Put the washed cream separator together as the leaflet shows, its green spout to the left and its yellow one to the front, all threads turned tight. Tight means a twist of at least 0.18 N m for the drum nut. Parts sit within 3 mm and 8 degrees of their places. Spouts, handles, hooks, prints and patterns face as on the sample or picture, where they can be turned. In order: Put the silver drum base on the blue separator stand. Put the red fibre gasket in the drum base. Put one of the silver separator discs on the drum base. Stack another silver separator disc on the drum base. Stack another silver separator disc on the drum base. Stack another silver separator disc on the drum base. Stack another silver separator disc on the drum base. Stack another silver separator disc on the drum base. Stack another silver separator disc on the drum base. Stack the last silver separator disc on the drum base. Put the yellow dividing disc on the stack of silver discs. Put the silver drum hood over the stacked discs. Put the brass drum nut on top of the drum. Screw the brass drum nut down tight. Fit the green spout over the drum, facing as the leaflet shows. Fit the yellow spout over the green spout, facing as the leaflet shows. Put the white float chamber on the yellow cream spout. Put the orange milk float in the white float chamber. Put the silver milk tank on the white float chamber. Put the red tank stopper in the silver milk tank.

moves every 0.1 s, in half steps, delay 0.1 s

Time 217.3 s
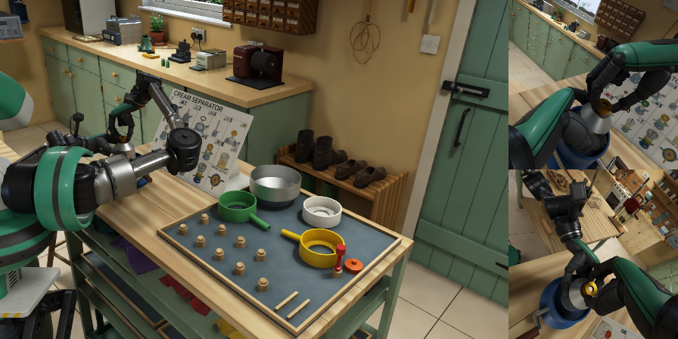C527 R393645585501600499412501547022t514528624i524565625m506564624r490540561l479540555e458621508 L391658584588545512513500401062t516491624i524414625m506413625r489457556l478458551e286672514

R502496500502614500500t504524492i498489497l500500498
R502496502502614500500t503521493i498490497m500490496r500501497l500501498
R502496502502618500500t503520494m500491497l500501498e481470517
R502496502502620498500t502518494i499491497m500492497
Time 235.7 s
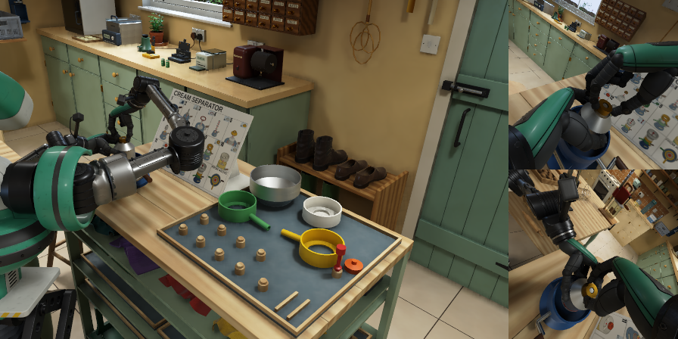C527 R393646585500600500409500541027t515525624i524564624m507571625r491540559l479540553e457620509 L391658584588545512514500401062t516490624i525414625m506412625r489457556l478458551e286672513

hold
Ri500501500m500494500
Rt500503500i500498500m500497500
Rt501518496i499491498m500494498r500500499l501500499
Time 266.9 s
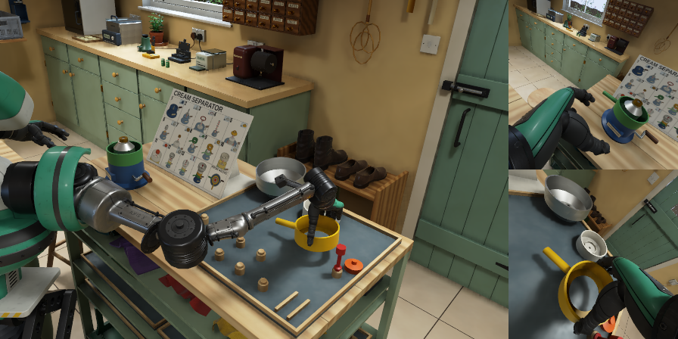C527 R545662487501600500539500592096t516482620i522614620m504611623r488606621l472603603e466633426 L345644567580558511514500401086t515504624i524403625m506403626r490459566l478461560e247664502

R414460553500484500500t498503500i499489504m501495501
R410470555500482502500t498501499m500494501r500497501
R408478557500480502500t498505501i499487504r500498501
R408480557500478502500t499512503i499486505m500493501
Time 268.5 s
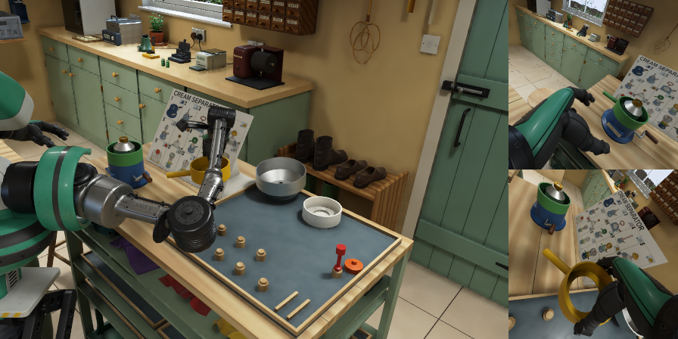C527 R468644537501600500473501596096t515482619i521614620m504610623r488605621l472603603e472629439 L345644567580558511514500401086t515504624i524403625m506403626r490459566l478461560e247664502

R410482555500476502500t499502500i499492503m501496501e518488569
R408482555500476502500t499501500i499492503
R408482557500476500500t499501499i499493502m500497500
R410482557500476500500t499503501i499493503
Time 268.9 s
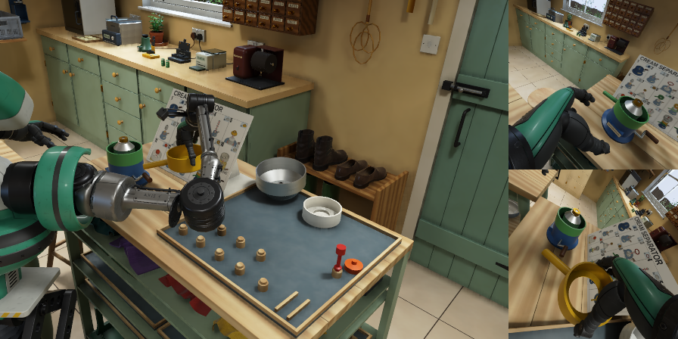C527 R448641550501600499456501590096t515479618i521612621m504609624r487604622l472603603e475626455 L345644567580558511514500401086t515504624i524403625m506403626r490459566l478461560e247664502

R410484555500476500500t499507502i499492503m500497500
R410482555502478502500t500514505i499489504m500495501r501498500
R410482555502478502500t500515504i499487504m501494501
R410482557500480500500t500513504r501497501
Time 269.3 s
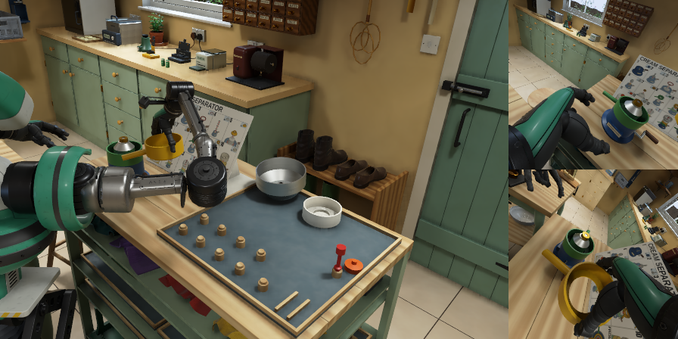C527 R431637561501600500443501582096t515481619i521613621m504609623r488604622l472603603e475623469 L345644567580558511514500401086t515504624i524403625m506403626r490459566l478461560e247664502

R410482557500482500500t498508502i498489504
R410482557502482500500t497505501i498489504r500495501e467478589
R410484555502482500500t497503500i499491503m500493501r500496501
R410486553502484500500t497502500m500494501
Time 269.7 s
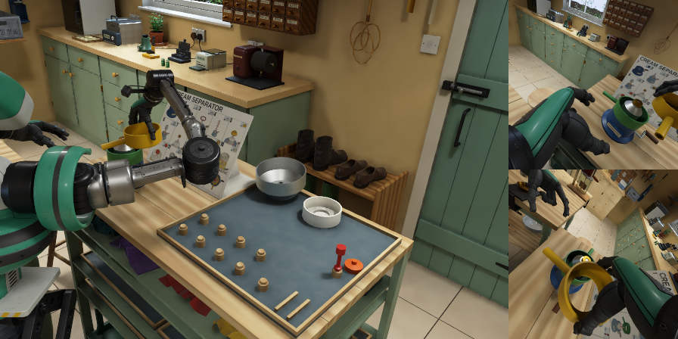C527 R409633575501600499430501572096t516481619i521613620m504610623r487604622l472603603e467618495 L345644567580558511514500401086t515504624i524403625m506403626r490459566l478461560e247663501

R416496551500488502500i499491503r501497501
R429506546500490502500t498509503i499490504m500494502
R453518529502492500500t498514504i499488504m500493501
R478522513502496500500
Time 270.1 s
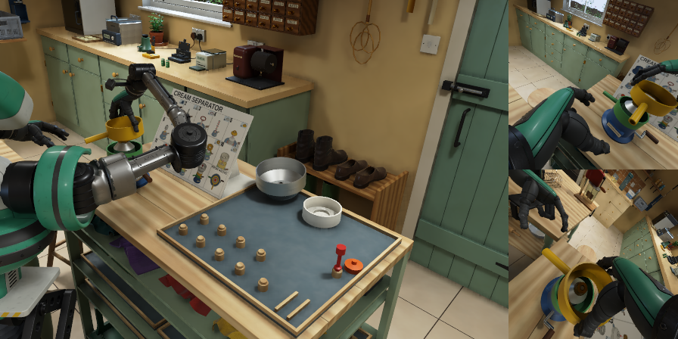C527 R394635585501600499425502566096t515482619i521613620m504610624r488604622l472603603e458617508 L345645567580558511514500401086t515504624i524403625m506403626r490459566l478461560e247663501

R494514504t498509502i499489504
Rt498504500i500490504m501493501
Rt498502500i500491504m501494502
Rt498502500i500492503r501497501
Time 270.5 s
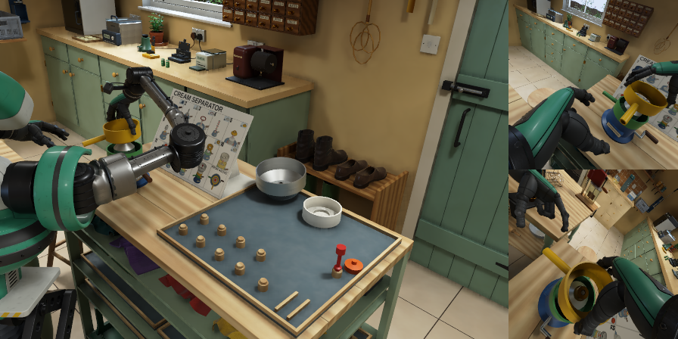C527 R393637585501600499424501565096t515482619i521614620m504610623r488604622l472603603e458617508 L345644567580558511514500401086t515504624i524403625m506403626r490459566l478461560e247663501

Rt498505501i499490503m500494501
Ri499491503m500495500r500499500
hold
Rt498511504i499490504m500494501r500498500
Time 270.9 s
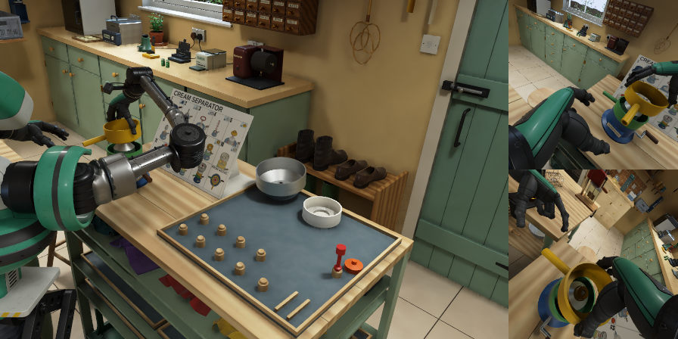C527 R393637585501600500424501565096t515480618i521612621m504609624r488604622l472603603e458617508 L345644567580558511514500401086t515504624i524403625m506403626r490459566l478461560e247663501

Rt499513504i499488504m500493501r500497501
Rt499514504r500496501
R500502498t498508502i499490504r501496501
R502520498500500506500t498504500i499491503m500493501r501496501
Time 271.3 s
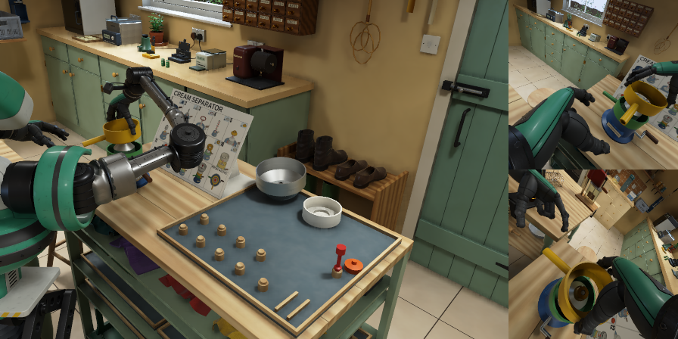C527 R393637585501600500424501565096t516483620i521614620m504611623r487605622l472603603e458617508 L345644567580558511514500401086t515504624i524403625m506403626r490459566l478461560e247663501

R502538500500500512500t498502499i500492503m500494501r501497501e514514484
R504540500498500512500t498501500i500493503m500495501r501498500
R502532500500500508500t498505501i500492503m500495501
R500526498t498513504i499488504m500493501r500498500
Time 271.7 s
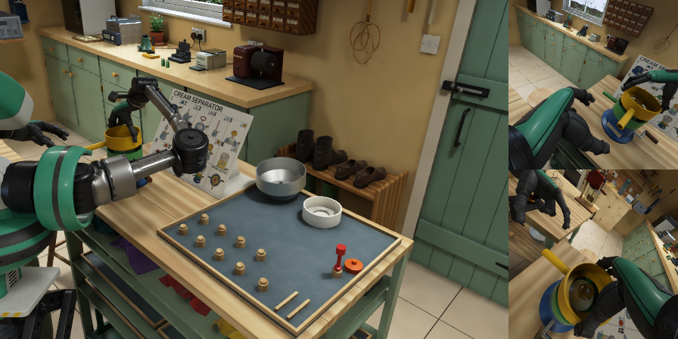C527 R394644585494600499424496565096t515480618i521613621m504609624r488604622l472603603e460620506 L345644567580558511514500401086t515504624i524403625m506403626r490459566l478461560e247663501

R498518498t500512504i499491503m500495501
R500508500t500503501i500498501m500498500r500499500
R500502500t500497499i501500500m500500499r501500500
Rt497496498i501500500m500500499r500501500l500501499
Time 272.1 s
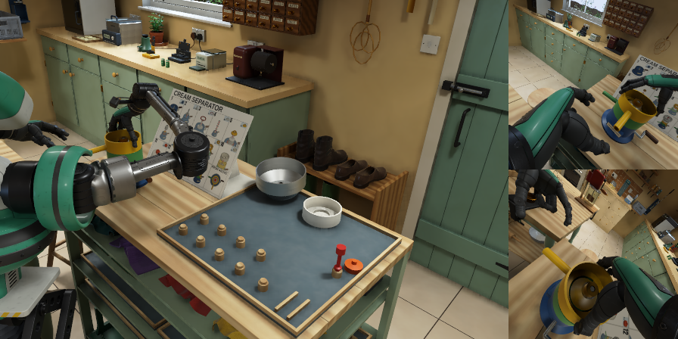C527 R393647585493600499424495565096t516480619i521614620m504610623r488605622l472603603e461622505 L345644567580558511514500401086t515504624i524403625m506403626r490459566l478461560e247663501

Rt499497498i500501499m500501499r500502500l500502499
Rt500498499i500502499m500502499r500503499l500504498
Rt505494496i499507495m500507495r500507496l499509494
Rt500491493i500508493m500512492r500516490l500513490
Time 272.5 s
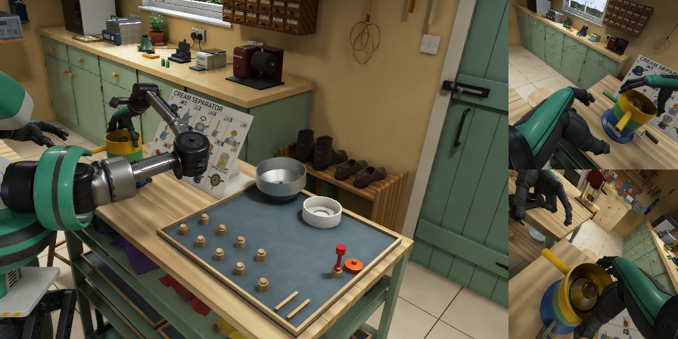C527 R393647585493600499424495565096t515476617i521616619m504612622r488607621l472605602e461622505 L345644567580558511514500401086t515504624i524403625m506403626r490459566l478461560e247663501

Rt498493496i500506495
Rt498499499r500509494l500506495
Rr500504497l499504496
hold
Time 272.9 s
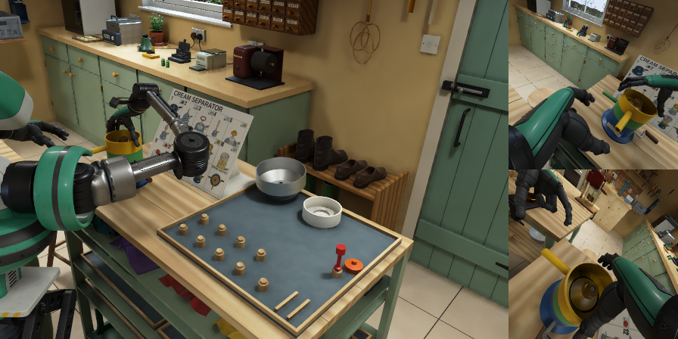C527 R393647585493600499424495565096t515471613i521623613m504623614r488623611l472618592e461622505 L345644567580558511514500401086t515504624i524403625m506403626r490459566l478461560e247663501

hold
hold
R500474500
R504448498500502500500
R518430487498508500500
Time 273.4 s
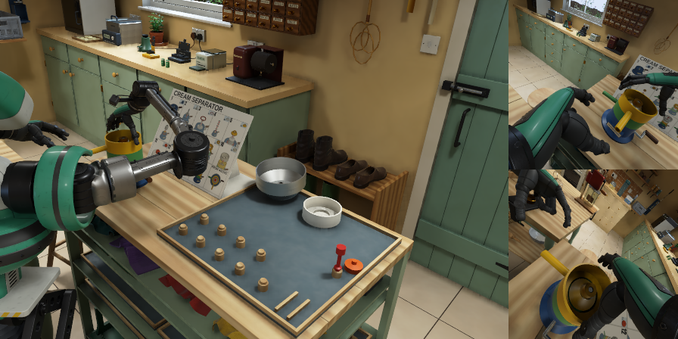C527 R393644586493600500425495565096t515471613i521623613m504623614r487624611l472618592e461621505 L345644567580558511514500401086t515504624i524403625m506403626r490459566l478461560e247663501

R539426471498516500500
R563448456500522498500
R582478444500524498500
R588502441498526500500
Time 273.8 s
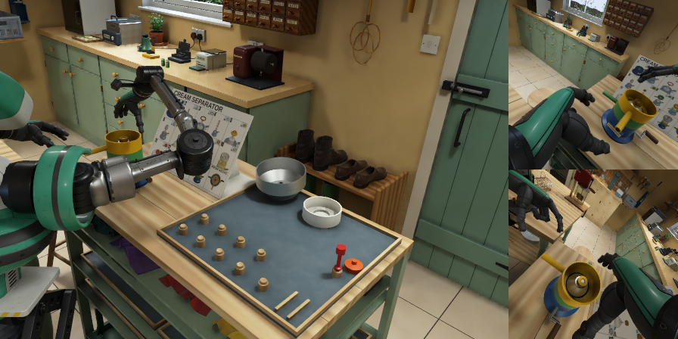C527 R403632578494600500434496575096t515471613i521623613m504623614r488624611l472618592e464618499 L345644567581558511514500401086t515504624i524403625m506403626r490459566l478461560e247663501

R588514441496528500500
R588520443496530498500
R588522445496532498500
R590524449498534498500
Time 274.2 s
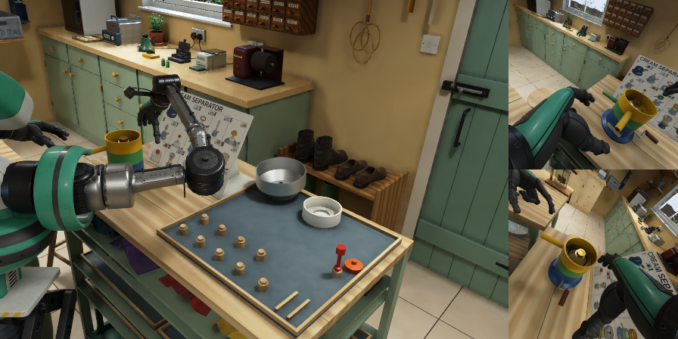C527 R425635564494600500454498589096t515471613i521623613m504623614r488624611l472618592e474622475 L345644567581558511514500401086t515504624i524403625m506403626r490459566l478461560e247663501

R592524453498536498500
R593522457498538498500e506516420
R595522459496540498500e500520428
R597522463496540498500e496518436
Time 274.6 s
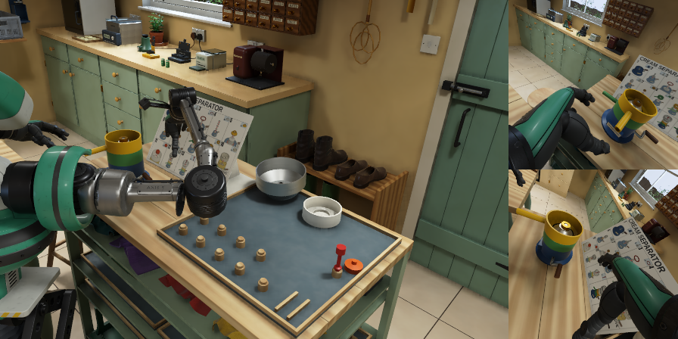C527 R443640555495600500477499597096t515471613i521623613m504623614r488624611l472618592e475624460 L345644567581558511514500401086t515504624i524403625m506403626r490459566l478461560e247663501

R599522469498540498500
R601522473498540498500
R601520475498540498500
R601520477498542498500
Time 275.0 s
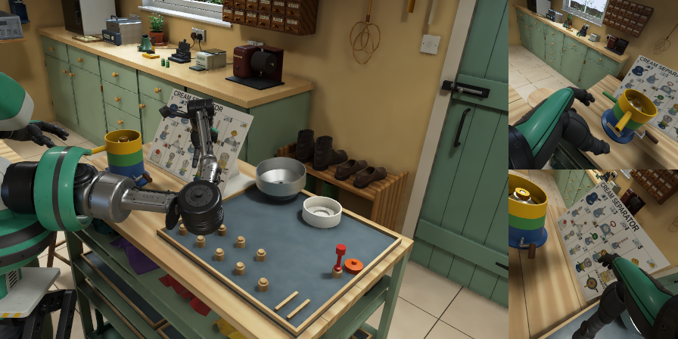C527 R467646547496600500511501599096t515471613i521623613m504623614r488624611l472618592e474627445 L345644567581558511514500401086t515504624i524403625m506403626r490459566l478461560e247664502

R603520479498542496500e495506478
R603520481498540496500
R603520481500540498500
R603522481500540498500
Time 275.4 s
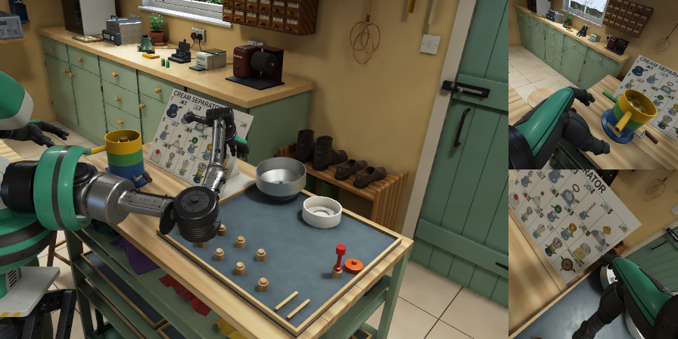C527 R489650543496600500541502591096t515471613i521623613m504623614r488624611l472618592e472627441 L345644567580558511514500401086t515504624i524403625m506403626r490459566l478461560e247663501

R605518481500540496500
R605520481498540496500
R603520481498538498500e504498512
R603520483500536498500e504502514
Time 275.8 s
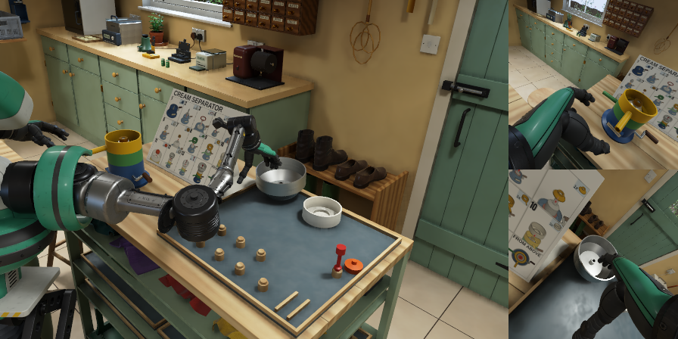C527 R509654539498600500563502577096t515471613i521623613m504623614r488624611l472618592e472626440 L345644567580558511514500401086t515504624i524403625m506403626r490459566l478461560e247663501

R603520483500534498500e505504522
R603520483500532496500
R603520483500530496500
R603518483500528498500
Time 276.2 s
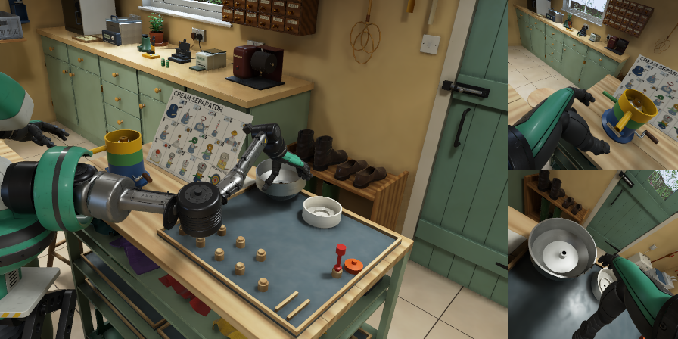C527 R534659534499600500582501557096t515471613i521623613m504623614r488624611l472618592e474626447 L345644567580558511514500401086t515504624i524403625m506403626r490459566l478461560e247664502

R603518483500526498500
R595518485500522496500
R582516489500518496500
R562510492502512498500
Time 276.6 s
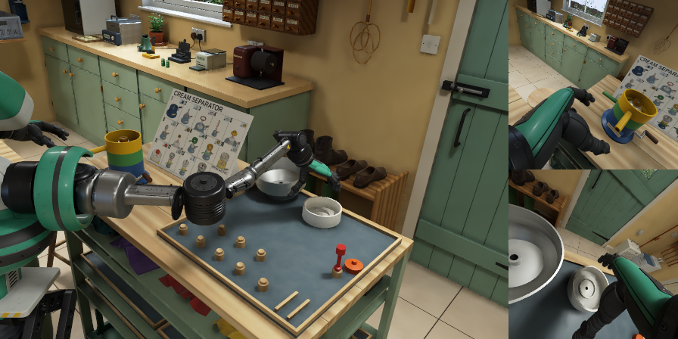C527 R554664529499600500591501542096t515471613i521623613m504623614r488624611l472618592e475625457 L345644567580558511514500401086t515504624i524403625m506403626r490459566l478461560e247664502

R540506497502506498500
R518502499500502498500
hold
hold
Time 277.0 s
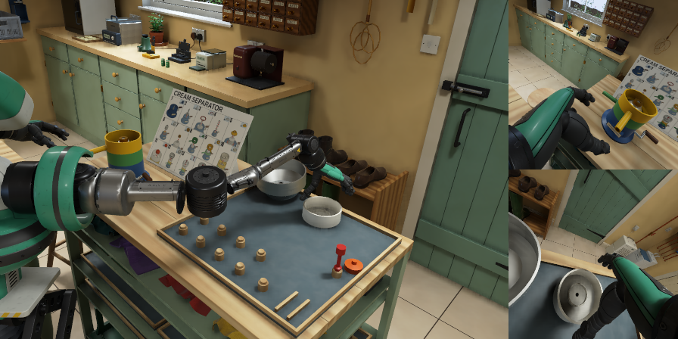C527 R560664529499600500592500539096t515471613i521623613m504623614r488624611l472618592e475625462 L345644567580558511514500401086t515504624i524403625m506403626r490459566l478461560e247664502

hold
hold
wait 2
R500520498
R500542498500500498500
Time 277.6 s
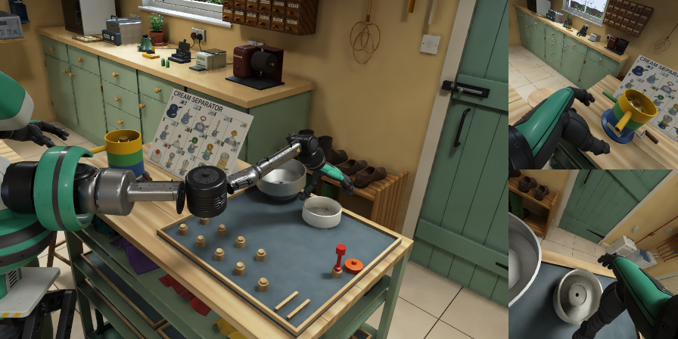C527 R560665529500600500592500539096t515471613i521623613m504623614r488624611l472618592e475625462 L345644567580558511514500401086t515504624i524403625m506403626r490459566l478461560e247664502

R500552498
R500550498
R498540500
R498526500
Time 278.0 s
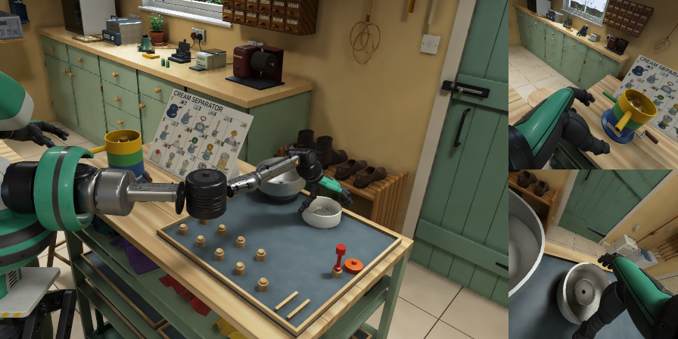C527 R560675528501600500592499539096t515471613i521623613m504623614r488624611l472618592e475626460 L345644567580558511514500401086t515504624i524403625m506403626r490459566l478461560e247664502

R500512498
R500502500
hold
Rt500503501i500496502m500497502r500497502l500497503
R500500500t500507504i500491506m500492506r500491506l500495505
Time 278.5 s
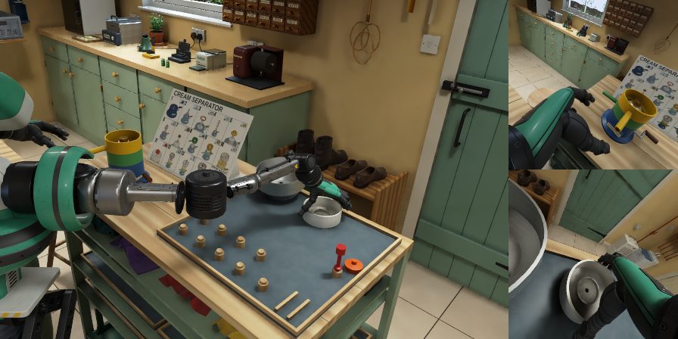C527 R560678528501600500592499539096t515470613i521623613m504623614r488624611l472618592e475626460 L345644567580558511514500401086t515504624i524403625m506403626r490459566l478461560e247664502

Rt500509506i500488508m500488508r500488508l500495505
Rt500498499i500496503m500497502r500496503l500498502
Rt500500499i499500499m500503497
hold
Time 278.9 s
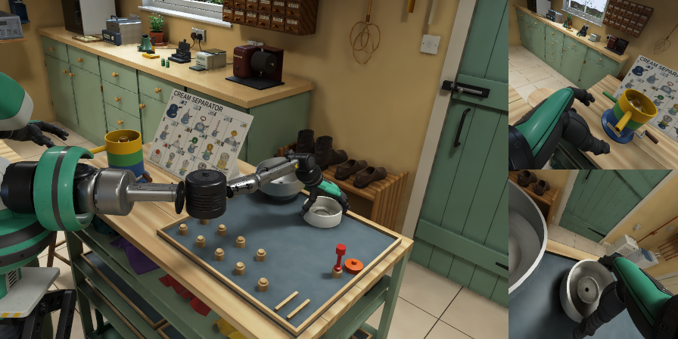C527 R560677529501600501592499539096t515474616i521618618m504614621r488614617l472612597e475626460 L345644567581558511514500401086t515504624i524403625m506403626r490459566l478461560e247664502

Rt500507503i500497501m500499500r500498502l500498502
Rr500496502l500497502
Rr500497502
Rt500503502i500497502m500498502r500498501l500498501
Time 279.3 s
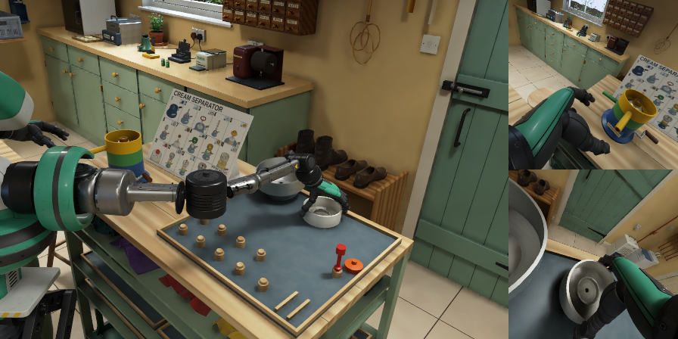C527 R560678528501600500592499539096t515478617i521616617m504616619r488613618l472610598e475626460 L345644567580558511514500401086t515504624i524403625m506403626r490459566l478461560e247664502

Rt500503502i500496502r500498501
Rt500505502i500495502m500498501r500498501l500498501
Rt500506502i499494503m500497501r500498501l500498502
Rt500507502i499493503m500497501r500498501
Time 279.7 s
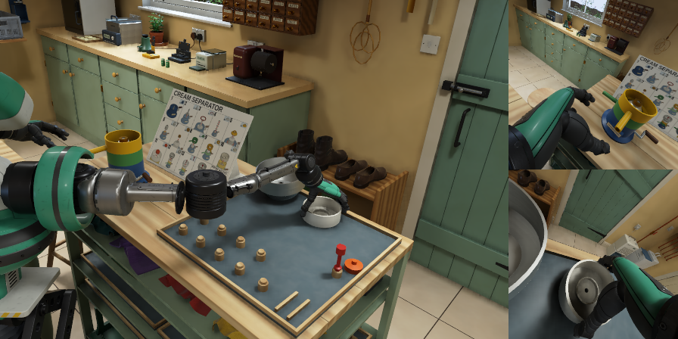C527 R560678528501600500592499539096t515481618i521615618m504614620r488611619l472608599e475626460 L345644567581558511514500401086t515504624i524403625m506403626r490459566l478461560e247664502

Rt500506503i499492504
Rt500507502i500489504m500497501
Rt500508503i500489505
Rt500509503m500497501
Rt499510503i499488505
hold
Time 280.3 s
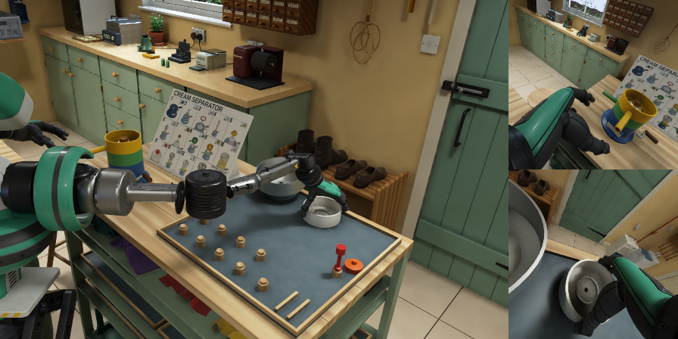C527 R560677528501600500592499539096t516483620i521616618m504612621r488609620l472607601e475626460 L345644567581558511514500401086t515504624i524403625m506403626r490459566l478461560e247664502

R500500500t499510503i499486505m500496501
R500482500
R502460500
R500428500500496500500
R496406502500492500500
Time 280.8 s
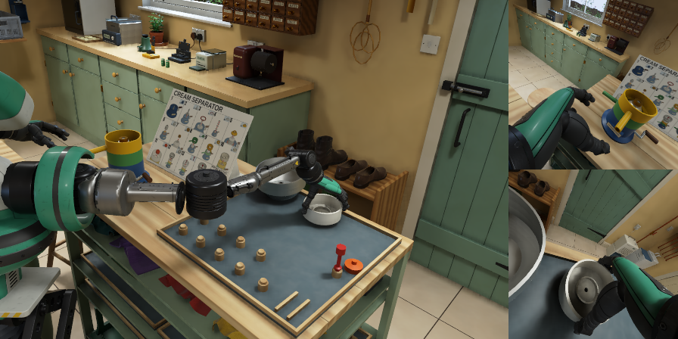C527 R560672528501600500592499540096t516483620i521615618m504612622r488609620l472607601e475625460 L345644567580558511514500401086t515504624i524403625m506403626r490459566l478461560e247664502

R488394504500488498500
R480392505500488498500
R464398511498486500500
R443410518498484500500t499509502m501495501
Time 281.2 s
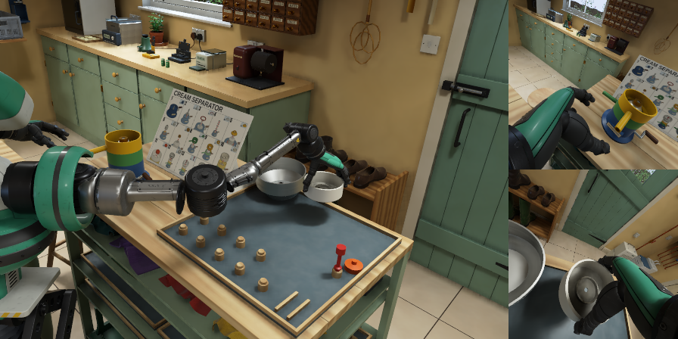C527 R557650529501600501588499547096t516483620i521615618m504612621r488609620l472607601e475623462 L345644567580558511514500401086t515504624i524403625m506403626r490459566l478461560e247664502

R425426526500484500500e502502492
R411444527500484500500e500506484
R401464531500482502500e501506482
R397482533498482502500
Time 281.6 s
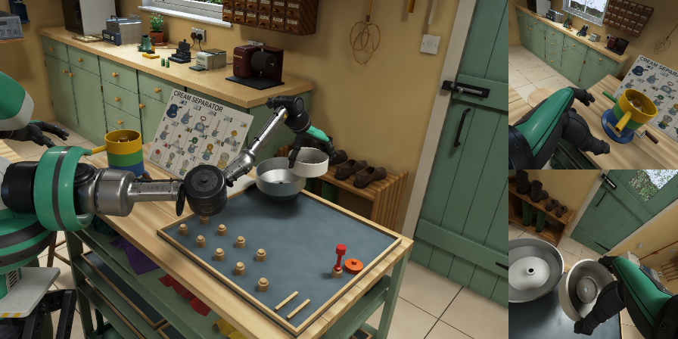C527 R543636534501600500583499556096t516483620i521616618m504612621r488609620l472607601e475624460 L345644567580558511514500401086t515504624i524403625m506403626r490459566l478461560e247664502

R395492535498480502500
R393498535500480502500t499507502
R391500537500480502500
R391502535500480502500
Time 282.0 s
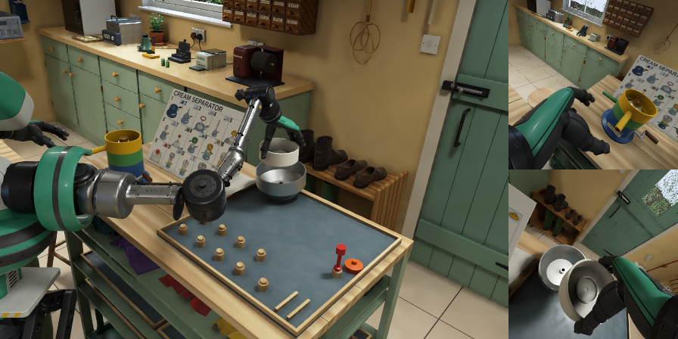C527 R518633543501600500573499568096t516483620i521616618m504612621r488609620l472607601e475625455 L345644567580558511514500401086t515504624i524403625m506403626r490459566l478461560e247664502

R393502535500478502500i499486506m500494502
R393502535500478504500
R393500537500478502500
R393500535498478502500
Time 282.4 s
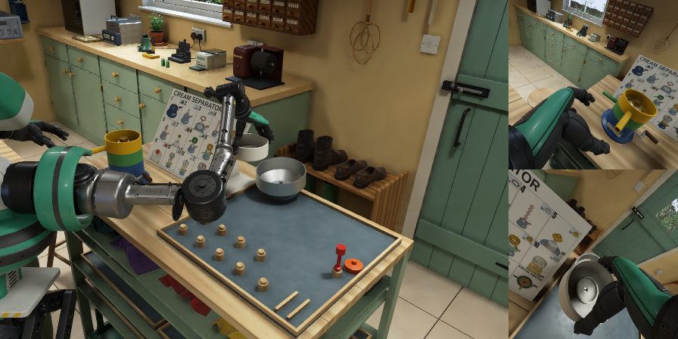C527 R498633549501600500563499578096t516483620i521616618m504611622r488609620l472607601e475624455 L345644567580558511514500401086t515504624i524403625m506403626r490459566l478461560e247664502

R393500533498478502500
R395498535500478502500
R395498535500478502500
R395498533500480502500
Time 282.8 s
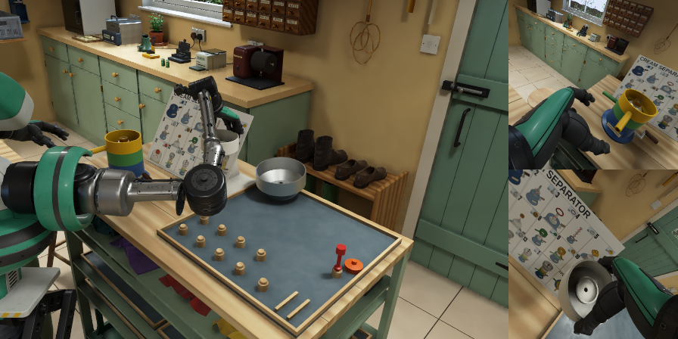C527 R475633557501600500549500587096t516483620i521616619m504611622r488609620l472607601e475623461 L345644567580558511514500401086t515504624i524403625m506403626r490459566l478461560e247664502

R397498533500480500500
R397498535500480500500
R395498535500480502500e490492560
R395496533500480502500e488488562
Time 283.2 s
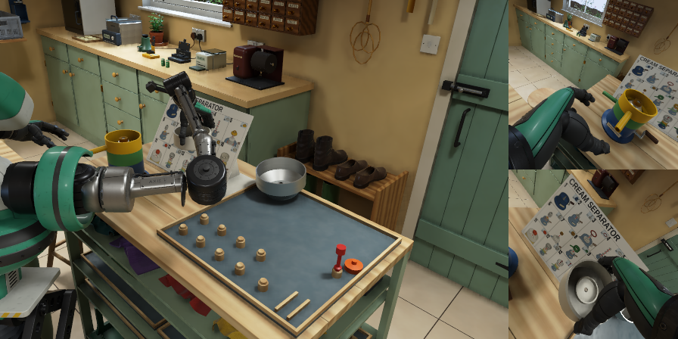C527 R453633565501600499536500593096t516483620i521616619m504611622r488609620l472607601e474622473 L345644567580558511514500401086t515504624i524403625m506403626r490459566l478461560e247664502

R397496533500482500500e484486564
R397498533500484500500e478486569
R397498533500484502500e472488569
R397498535500484502500e468488569
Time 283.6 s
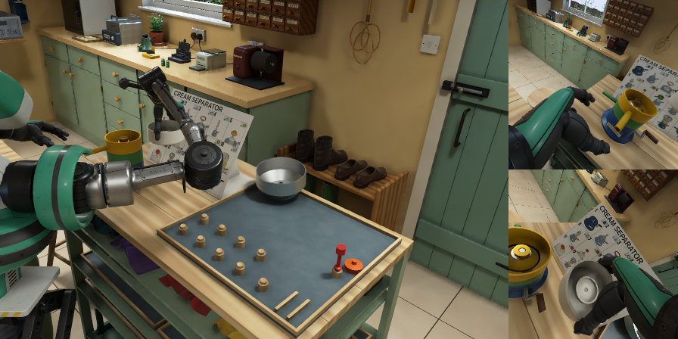C527 R427632573501600499521501598096t516483620i521616619m504611622r488609620l472607601e469619491 L345645567580558511514500401086t515504624i524403625m506403626r490459566l478461560e247664501

R397496535502486500500
R397496531502488500500
R403498529500488502500
R415498527500490502500
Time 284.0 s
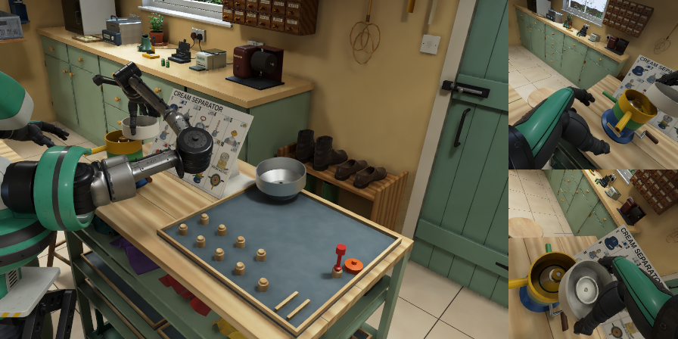C527 R405632581500600499511501599096t516483620i521616619m504611622r488609620l472607601e459617506 L345644567580558511514500401086t515504624i524403625m506403626r490459566l478461560e247663501

R437498520502494500500t498508502i499484505m501494501
R460498513502496500500
R482498505
Re498492500
